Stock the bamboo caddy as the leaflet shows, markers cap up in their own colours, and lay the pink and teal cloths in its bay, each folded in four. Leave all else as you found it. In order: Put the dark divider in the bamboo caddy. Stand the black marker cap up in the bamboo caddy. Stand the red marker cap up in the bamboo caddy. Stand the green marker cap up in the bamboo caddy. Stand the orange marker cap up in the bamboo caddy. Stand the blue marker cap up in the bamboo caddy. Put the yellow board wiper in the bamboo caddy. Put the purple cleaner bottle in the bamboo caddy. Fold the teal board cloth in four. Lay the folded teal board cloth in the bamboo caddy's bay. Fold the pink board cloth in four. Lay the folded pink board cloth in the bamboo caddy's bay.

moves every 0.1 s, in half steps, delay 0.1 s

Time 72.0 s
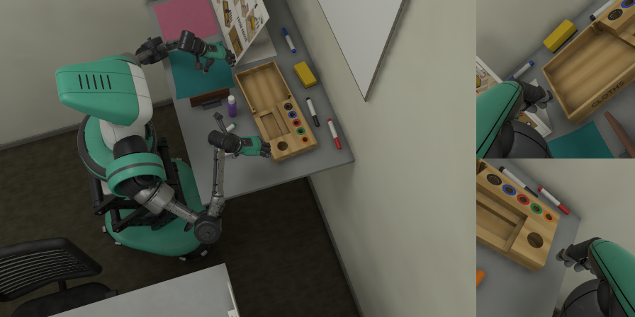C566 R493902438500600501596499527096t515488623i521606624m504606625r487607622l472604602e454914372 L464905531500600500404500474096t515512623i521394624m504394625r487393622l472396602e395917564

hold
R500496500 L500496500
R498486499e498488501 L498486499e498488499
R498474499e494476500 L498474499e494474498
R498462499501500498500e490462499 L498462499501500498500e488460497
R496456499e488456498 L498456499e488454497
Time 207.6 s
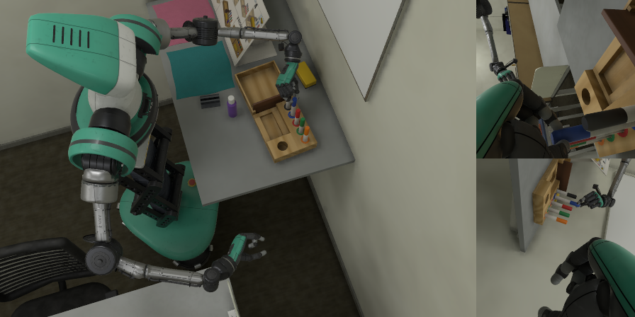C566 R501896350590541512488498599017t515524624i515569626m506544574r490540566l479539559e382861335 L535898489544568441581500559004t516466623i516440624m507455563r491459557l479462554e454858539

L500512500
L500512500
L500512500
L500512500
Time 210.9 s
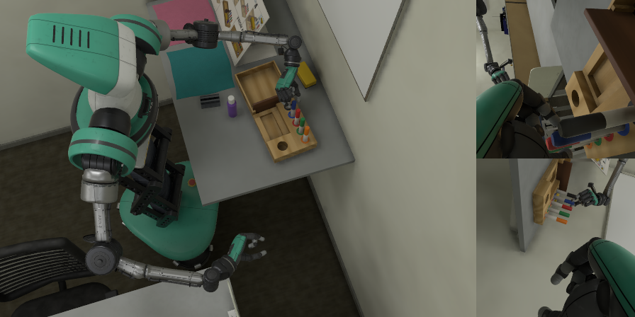C566 R501896350590541512488498599017t515524624i515569626m506544574r490540566l479539559e382861335 L535905489544568441580500559016t515476624i515431626m506458572r490460564l479461559e455860537

L493476509m500499502
L492466513
L490464513
L490468513500498500500
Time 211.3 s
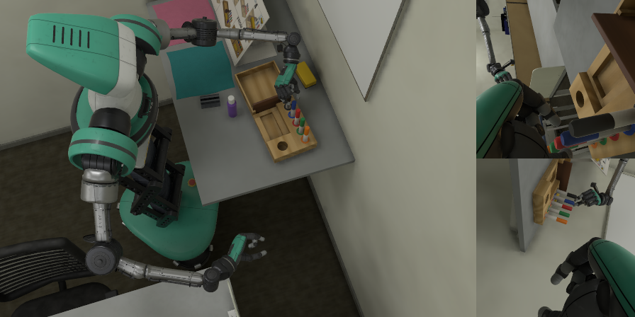C566 R501896350590541512488498599017t515524624i515569626m506544574r490540566l479539559e382861335 L534900491544568441580500559017t515476624i515431626m506457574r490460565l479461560e453859540

L493476509
L495484506498498502500
hold
hold
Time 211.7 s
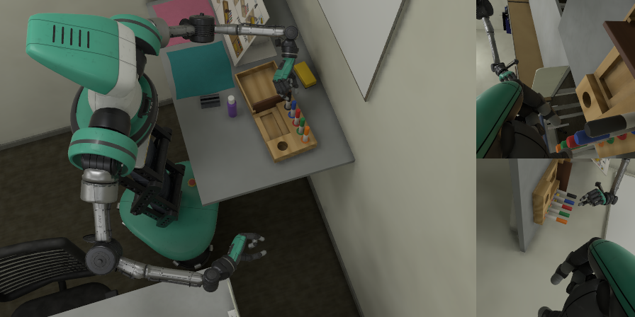C566 R501895350590541512488498599017t515524624i515569626m506544574r490540566l479539559e382861335 L533895493544568441580500560017t515476624i515431626m506457574r490460565l479461560e451859543

hold
Lt500500501i500499500
Lt500506502i500492501m499500507
Lt500517502i502481502m498492528
Lt500528500i505471500m499466546
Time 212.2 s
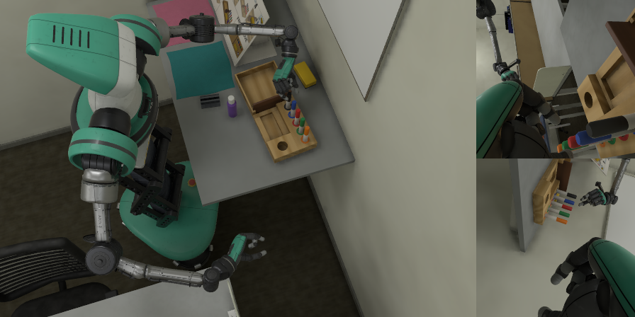C566 R501896350590541512488498599017t515524624i515569626m506544574r490540566l479539559e382861335 L533895493544568441580501560022t514479625i516426626m506457578r490460565l479461560e451859543

Lt501530498i507473498m497443542
Lt501521497i506483497m501453523
Lm503470504
Lm503486499
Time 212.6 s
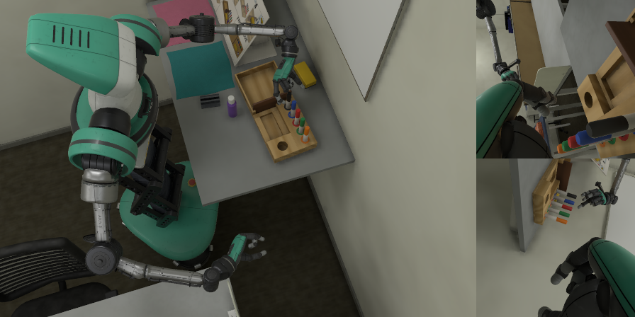C566 R501896350590541512488498599017t515524624i515569626m506544574r490540566l479539559e382861335 L533895493544568441580501560095t515511623i523396625m504404626r490460565l479461560e451859543

hold
L500498502500498500500t500497501i501506501m500506500
L504494504500494502500t500491501i500511501m500512500
L507488509496486504500t500489501i500514500m500512500
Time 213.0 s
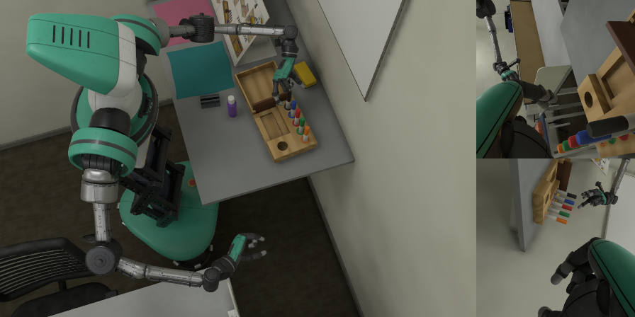C566 R501896350590541512488498599017t515524624i515569626m506544574r490540566l479539559e382861335 L533895493545568441579501561096t516511623i524399625m507399625r490460565l479461560e451859543

L510480515493474507500t499488500i500511500m500510500
L516474522489462509500t499490500i500504500m500505500
L519466526487452513500t500495500i500503500m500504500
L523462529484448514500t500496500i500503500
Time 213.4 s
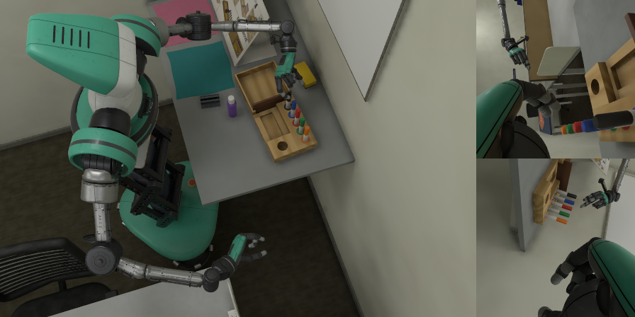C566 R501896350590541512488498599017t515524624i515569626m506544574r490540566l479539559e382861335 L535891496551567446568507573072t515498624i523411625m506411625r490460566l479461560e448860546

L525458531484446514500t500499500i501500500m500501500e462502538
L525460531485444512500t500495500i500502500m500502500l500500499e462500538
L523466531485444512500t500499500i501500500m500501500e460500536
L521472530482446514500i500501500e462498530
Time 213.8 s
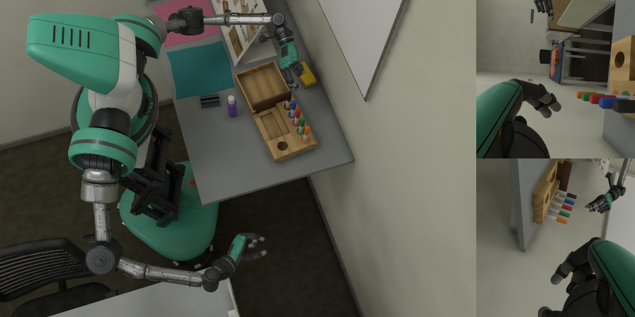C566 R501896350590541512488498599017t515524624i515569626m506544574r490540566l479539559e382861335 L541883503562569462531522592065t515493624i524413625m506413625r490460566l479461560e441861553

L519488530484446516500
L517502532484446516500
L511520531484446516500
L508532533484446518500
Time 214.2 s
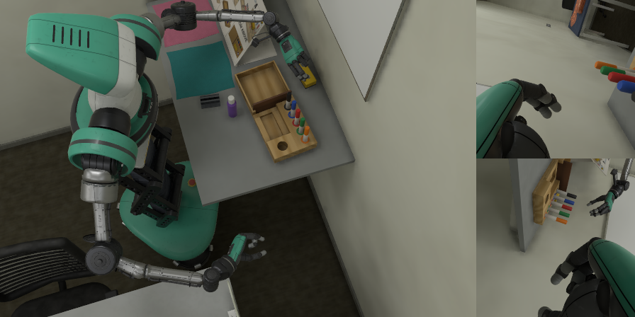C566 R501896350590541512488498599017t515524624i515569626m506544574r490540566l479539559e382861335 L545881510565573479492534594065t515493624i524413625m506413625r490460566l478461559e434860559

L506538533484446520500
L506538535486446521500
L506538535486448519500
L506538533484448518500
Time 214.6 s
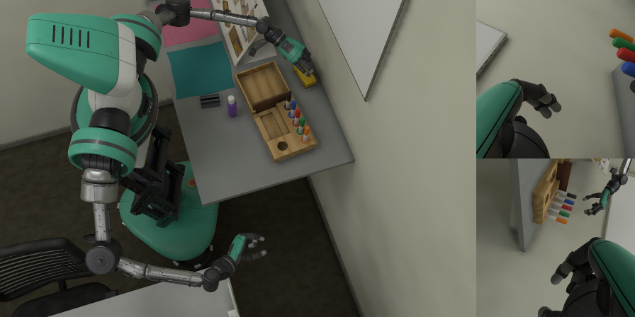C566 R501896350590541512488498599017t515524624i515569626m506544574r490540566l479539559e382861335 L546888517560580492458540582065t515493624i524413625m506413625r490460566l478461559e429859564

L508538533484448520500
L508538533484446520500
L510538533484446520500
L510538535484446520500
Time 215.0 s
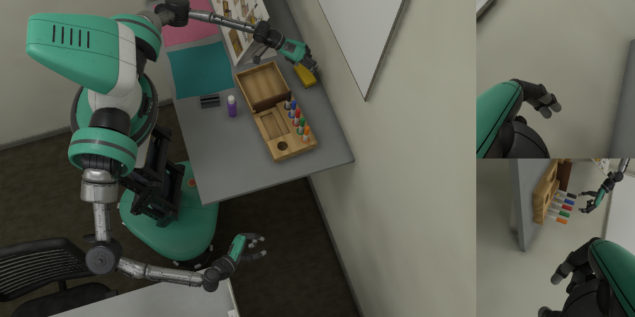C566 R501896350590541512488498599017t515524624i515569626m506544574r490540566l479539559e382861335 L548897525548588503424539552065t515493624i524413625m506413625r490460566l478461559e428859564

L510538537486444521500
L510538537486444521500
L510540537486444521500
L510540537486446521500
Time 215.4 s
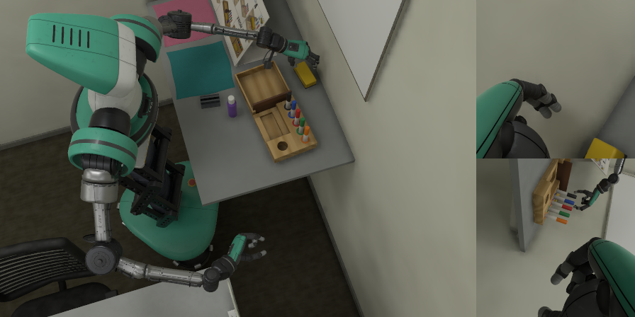C566 R501896350590541512488498599017t515524624i515569626m506544574r490540566l479539559e382861335 L549905532533594508406531516065t515493624i524413625m506413625r490460566l478461559e429868556

L510540537486446521500
L510540537486448521500
L508542533488452521500
L507546527490460517500
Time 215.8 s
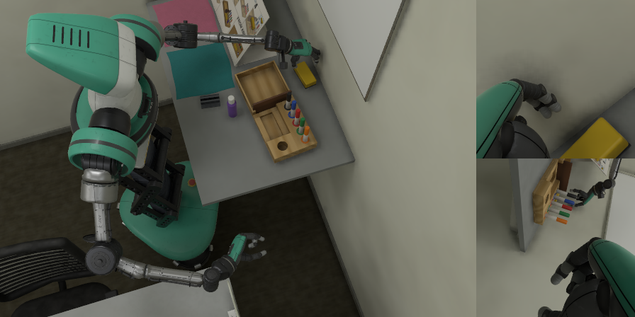C566 R501896350590541512488498599017t515524624i515569626m506544574r490540566l479539559e382861335 L551913540517598506404518479065t515493624i524413625m506413625r490460566l478461559e434873547

L504546519493470511500
L501540512495480508500
L499532508
L502522504m500499500
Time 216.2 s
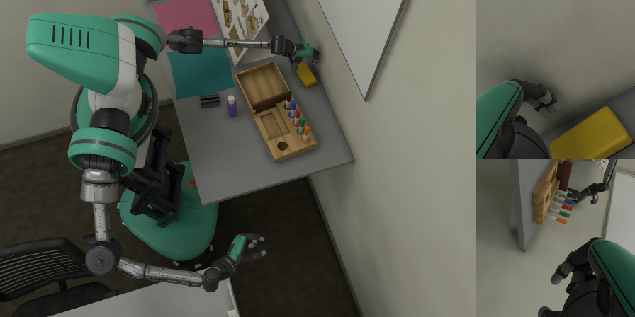C566 R501896350590541512488498599017t515524624i515569626m506544574r490540566l479539559e382861335 L551922543508600503409509461065t515493624i524413625m507414625r490460566l478461559e439874540

L502512502
L502504500m500498500
hold
hold
L500504498500500500500
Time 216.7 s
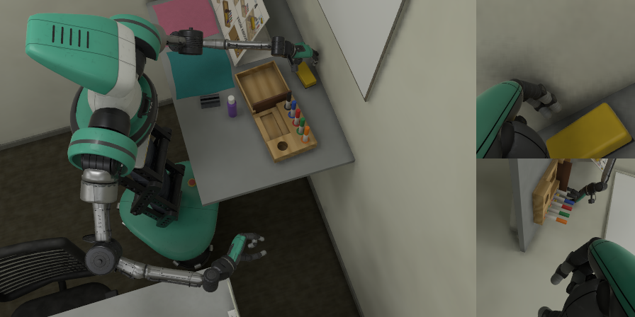C566 R501895350590541512488498599017t515524624i515569626m506544574r490540566l479539559e382861335 L551924544509600504409509460065t515493624i524413625m506413625r490460566l478461559e439874539

L498508496500498496500m500498500
L496514496503498494500
L494520495503498494500
L496524498m500501500
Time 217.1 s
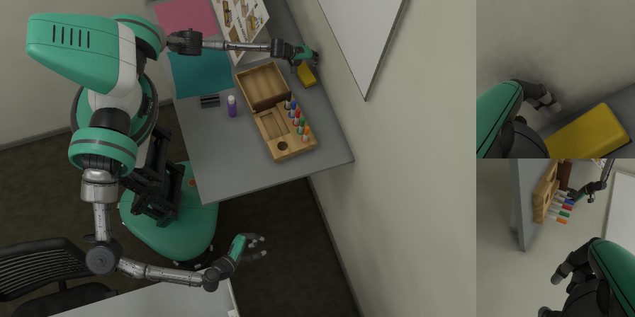C566 R501896350590541512488498599017t515524624i515569626m506544574r490540566l479539559e382861335 L551925543511599505409512459066t515493624i524413625m506412625r490460566l478461559e438875539

L498524498
L500518500
L500512500
L500506500
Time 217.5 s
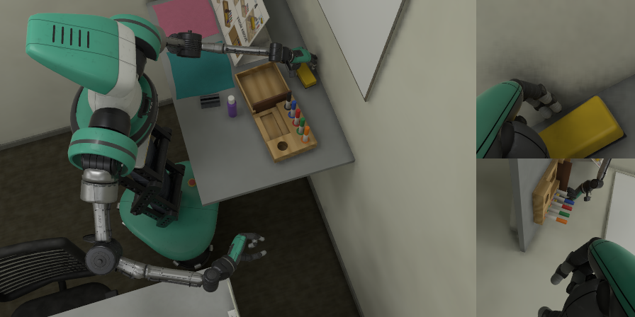C566 R501896350590541512488498599017t515524624i515569626m506544574r490540566l479539559e382861335 L550930543512599505410513459065t515493624i524413625m506412625r490460566l478461559e438877538

hold
hold
hold
Lt500495500i500505500m500505500
hold
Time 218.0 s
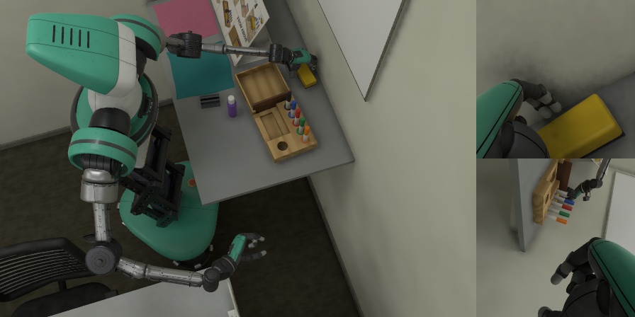C566 R501896350590541512488498599017t515524624i515569626m506544574r490540566l479539559e382861335 L550931543512599505410513459065t515493624i524413625m506412625r490460566l478461559e438877537

Lt500495500i500505500m500505500
Lt500496500i500505500m500505500
Lt500496500i500505500m500505500
Lt500496500i500505500m500505500
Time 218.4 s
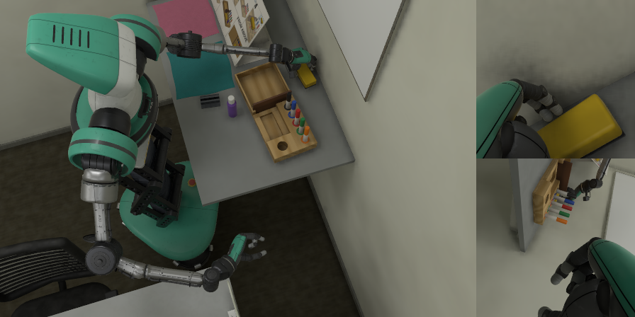C566 R501896350590541512488498599017t515524624i515569626m506544574r490540566l479539559e382861335 L550931543512599505410513459054t515488624i524419625m506418625r490460566l478461559e438877537

Lt500501500i500501500m500505500
Lt500499500m500501500
Lt501488499i499505500m500504499r500499499
Lt501476496i499511498m500509497r500500497l501499498
Lt502470493i499515497m500513496
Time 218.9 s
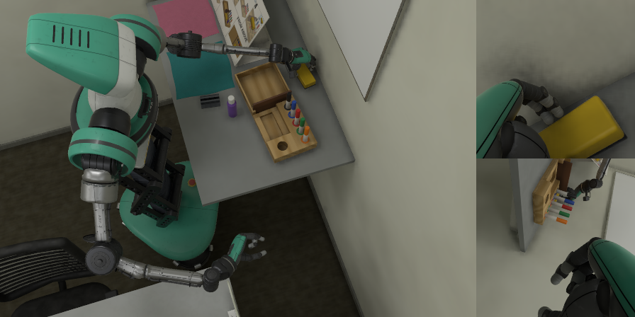C566 R501896350590541512488498599017t515524624i515569626m506544574r490540566l479539559e382861335 L550931543512599505410513459050t515488624i524422626m506422626r490460566l478461559e438877537

Lr500500497l501499497
Lt502471493i498516497m499515496r500500497
Li498516497l500500498
Lr500500497l500500498
hold
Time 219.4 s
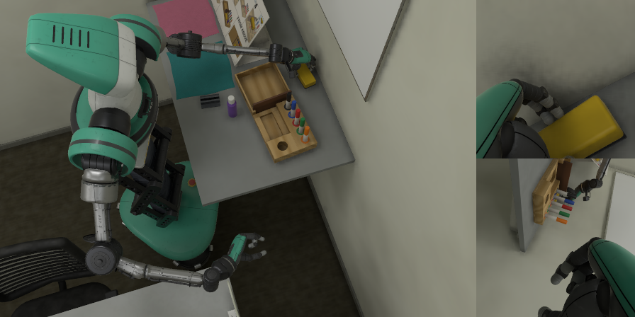C566 R501896350590541512488498599017t515524624i515569626m506544574r490540566l479539559e382861335 L550931543512599505410513459046t515484624i524423625m506423625r490460561l479460555e438877537

Lr500499497l500499498
hold
L500492500r500499498l500499498
L500482500
L500466500
L496454500r499499499l500499499
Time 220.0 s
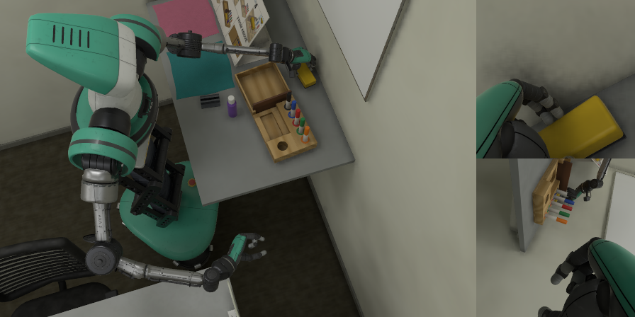C566 R501896350590541512488498599017t515524624i515569626m506544574r490540566l479539559e382861335 L551929543512599505410513459046t515484624i524423625m506423625r490459557l478459552e438876538

L492436495e493492523
L485424490498502502500
L477410485496502504500r500498499
L470404481494502503500
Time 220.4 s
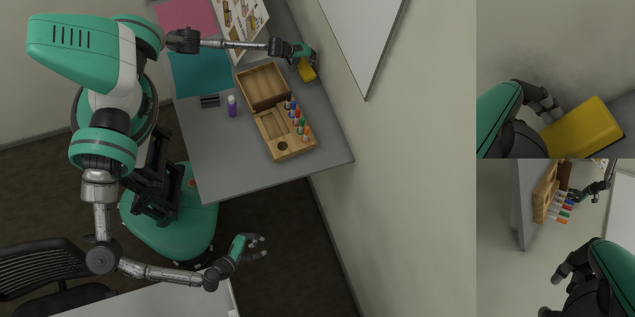C566 R501896350590541512488498599017t515524624i515569626m506544574r490540566l479539559e382861335 L549917542512599505410513459046t515484624i524423625m506423625r490458556l478458551e436875542

L465402472494504503500
L460408465494504503500
L455422451496504504500
L451440438496504504500
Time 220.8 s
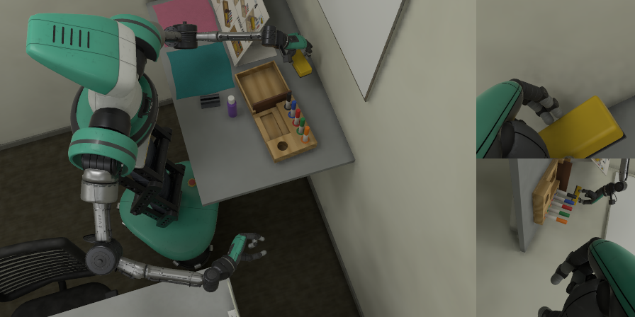C566 R501896350590541512488498599017t515524624i515569626m506544574r490540566l479539559e382861335 L543901537511599501409511461046t515484624i524423625m506423625r490457556l478458551e434874546

L448462422
L445478411498504502500
L442488403e490516485
L443494401500504500500
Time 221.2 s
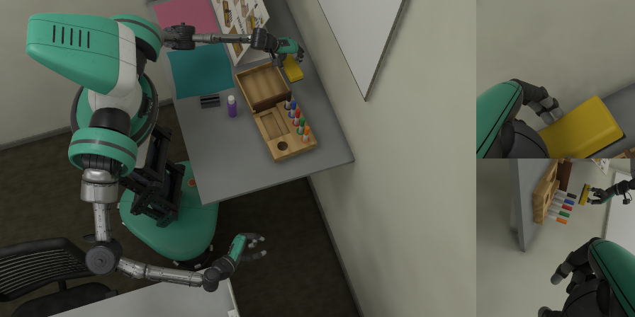C566 R501896350590541512488498599017t515524624i515569626m506544574r490540566l479539559e382861335 L532890522510599499408509463046t515484624i524423625m506423625r490457556l478458551e431876546

L445498401500504500500
L448508404502504500500
L455526413
L464546422504500500500
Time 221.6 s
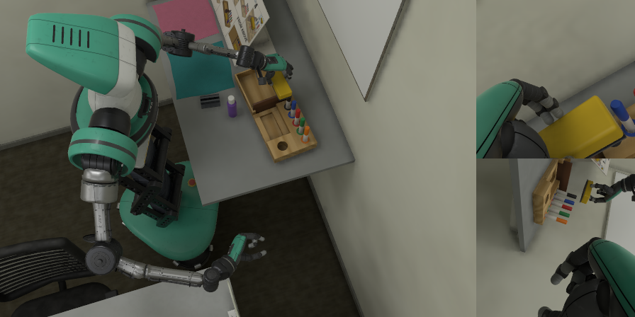C566 R501896350590541512488498599017t515524624i515569626m506544574r490540566l479539559e382861335 L521889503511599500407510465046t515484624i524423625m506423625r490457556l478458551e430880541

L475570435504500498500
L482586444506500497500
L487594454504498496500e480518480
L492590461504498496500
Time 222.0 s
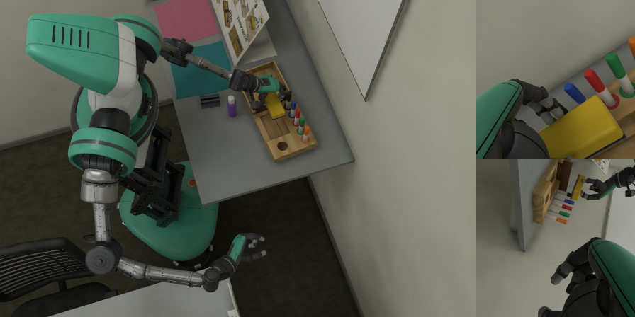C566 R501896350590541512488498599017t515524624i515569626m506544574r490540566l479539559e382861335 L515902489512599503407512465046t515484624i524423625m506423625r490457556l478458551e426884535

L493578471
L496562481502500498500
L497540492
L498524498
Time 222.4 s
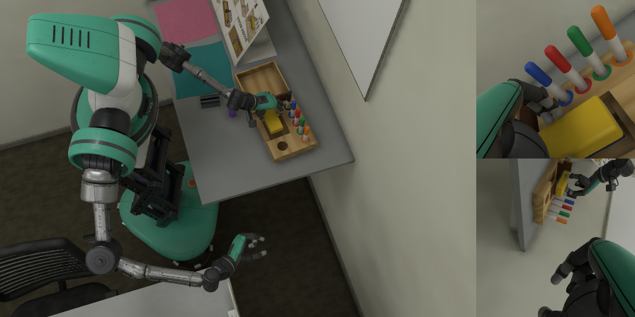C566 R501896350590541512488498599017t515524624i515569626m506544574r490540566l479539559e382861335 L514918483513599506408514465046t515484624i524423625m506423625r490457556l478458551e423887531

L500510502
hold
L500500500
hold
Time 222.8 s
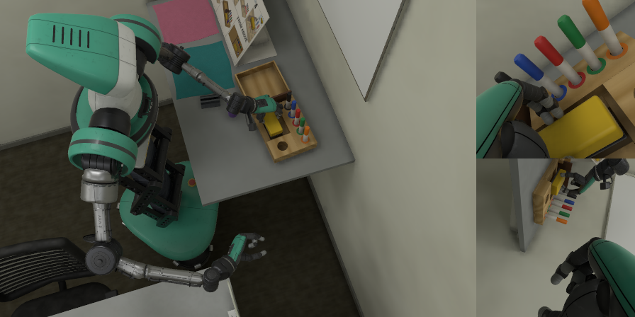C566 R501896350590541512488498599017t515524624i515569626m506544574r490540566l479539559e382861335 L514922483513599506408515465046t515484624i524423625m506423625r490457556l478458551e423888531

hold
L500500500502500500500
L502502500506500503500
L502504498508500505500
L502506498508502505500
L500506498506502503500
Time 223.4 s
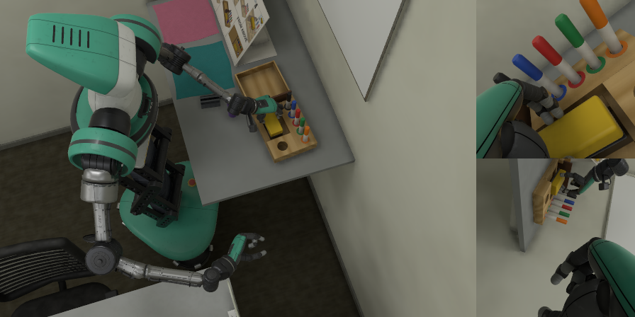C566 R501895350590541512488498599017t515524624i515569626m506544574r490540566l479539559e382861335 L514922483512599508407514465046t515484624i524423625m506423625r490457556l478458551e424888530

L500506498
L500506500
L500506500
L500506500
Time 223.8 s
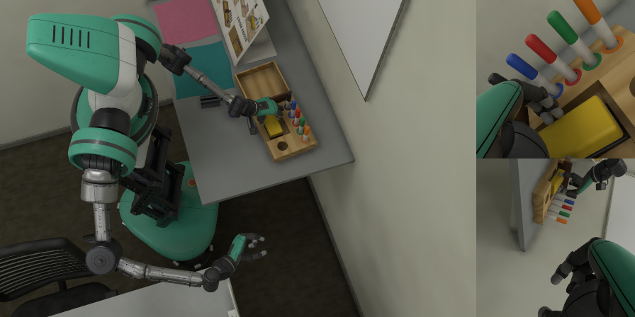C566 R501896350590541512488498599017t515524624i515569626m506544574r490540566l479539559e382861335 L514924483511599511407514466046t515484624i524423625m506423625r490457556l478458551e424888529

hold
L500504498
hold
L500504500496500500500
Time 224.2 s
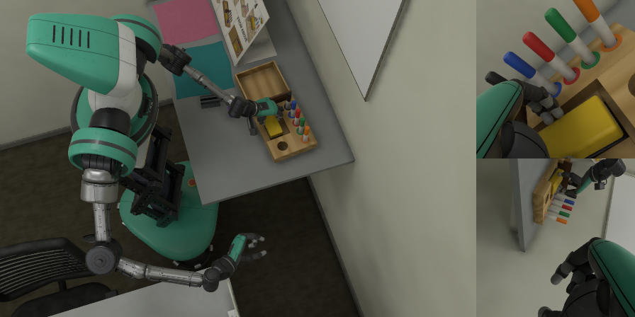C566 R501896350590541512488498599017t515524624i515569626m506544574r490540566l479539559e382861335 L514925483511599511407514466046t515484624i524423625m506423625r490457556l478458551e424888529

L500504502494500497500
L500506504492500497500
L498506504492500497500
L498508504494500497500
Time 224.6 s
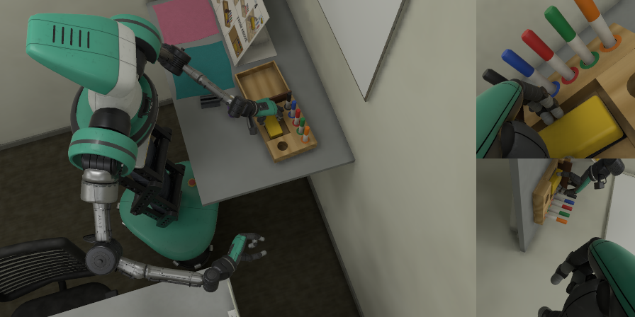C566 R501896350590541512488498599017t515524624i515569626m506544574r490540566l479539559e382861335 L514926483512599508407514466046t515484624i524423625m506423625r490457556l478458551e423888529

L498508502
L500510502498500500500
L500512500
L500512502
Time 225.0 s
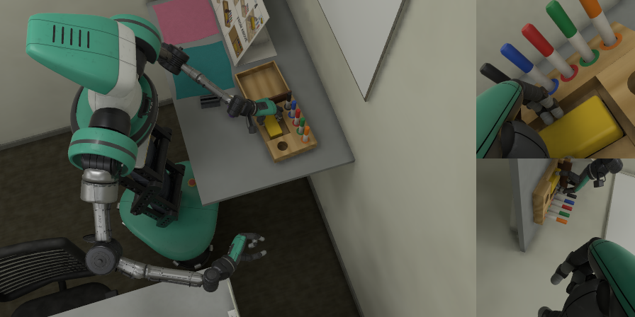C566 R501896350590541512488498599017t515524624i515569626m506544574r490540566l479539559e382861335 L514927483513599505407514465046t515484624i524423625m506423625r490457556l478458551e421888530

L500500500
hold
L500500500
hold
